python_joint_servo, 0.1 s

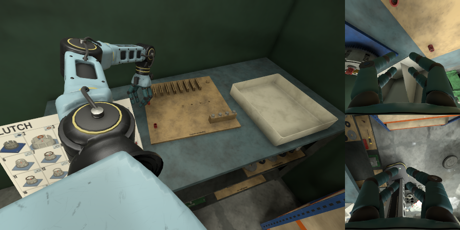R joints 93 64 -82 113 -85 100 -23, 434 -259 273, 0 0 -100, -30 -95 0, 15, tips 19 -16 131, 19 15 131, -19 16 131, -19 -16 131. L joints 78 91 -103 65 -76 93 -87, 247 615 107, -37 -25 -90, 53 -85 2, 26, tips 18 21 131, 19 -21 131, -19 -21 131, -19 21 131. Torso joints 740. Base. Head 58 49. Camera 95 68 638, 34 56 -75, 85 -52 0
right.servo_j([1.623, 1.114, -1.423, 1.973, -1.477, 1.739, -0.402])
right.gripper.move(0.015)
right.move_thumb(0.019, -0.016, 0.131)
right.move_index(0.019, 0.015, 0.131)
right.move_middle(-0.019, 0.016, 0.131)
right.move_ring(-0.019, -0.016, 0.131)
left.servo_j([1.355, 1.593, -1.797, 1.142, -1.327, 1.631, -1.521])
left.gripper.move(0.026)
left.move_thumb(0.018, 0.021, 0.131)
left.move_index(0.019, -0.021, 0.131)
left.move_middle(-0.019, -0.021, 0.131)
left.move_ring(-0.019, 0.021, 0.131)
torso.move(0.740)
base.move(0.000, 0.000, 0.000)
head.move(1.020, 0.850)

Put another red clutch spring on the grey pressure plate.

right.servo_j([1.623, 1.112, -1.423, 1.971, -1.477, 1.739, -0.401])
right.move_thumb(0.019, -0.016, 0.130)
right.move_ring(-0.019, -0.015, 0.130)
left.servo_j([1.316, 1.633, -1.796, 1.424, -1.237, 1.577, -1.160])
left.gripper.move(0.027)
left.move_index(0.019, -0.022, 0.132)
left.move_middle(-0.019, -0.020, 0.131)
left.move_ring(-0.019, 0.020, 0.131)
head.move(1.019, 0.850)
